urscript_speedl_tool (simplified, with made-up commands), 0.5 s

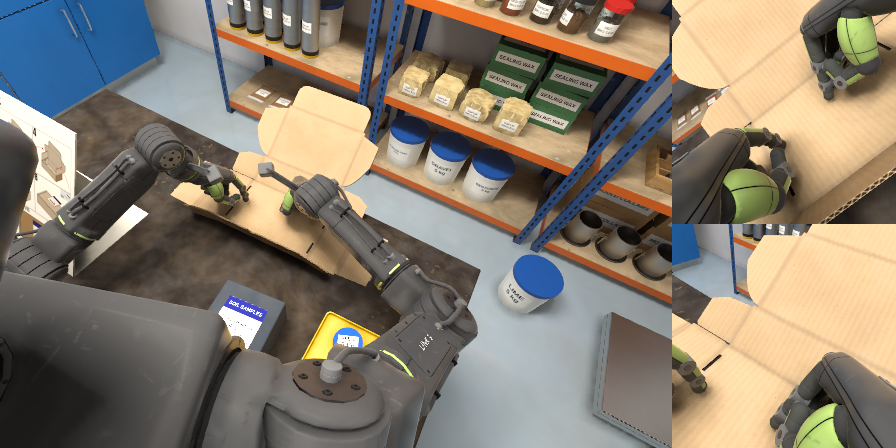R -70 687 537, -44 90 2, 23 9 97, 0, tips 21 44 80, 17 47 124, 6 44 74, -10 40 66, -22 39 60. L -206 673 516, -1 97 -24, -52 -21 -83, 0, tips 32 -78 94, 29 -110 122, 5 -40 64, -10 -37 59, -22 -37 54. Base. Camera 702, 6 81 59, 100 -7 0

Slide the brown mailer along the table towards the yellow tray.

right: speedl(in_tool([0.002, -0.001, -0.005, 0.00, 0.00, 0.00]), a=5)
right: rq_move(255)
right: set_thumb([0.000, 0.000, 0.000])
right: set_index([-0.001, 0.005, 0.001])
right: set_middle([0.000, 0.000, 0.000])
right: set_ring([0.000, 0.000, 0.000])
right: set_little([0.000, 0.000, 0.000])
left: speedl(in_tool([-0.004, -0.003, 0.017, -0.01, 0.01, 0.00]), a=5)
left: rq_move(255)
left: set_thumb([0.000, 0.000, 0.000])
left: set_index([0.000, 0.000, 0.000])
left: set_middle([0.000, 0.000, 0.000])
left: set_ring([0.000, 0.000, 0.000])
left: set_little([0.000, 0.000, 0.000])
set_base([0.000, 0.000, 0.000])
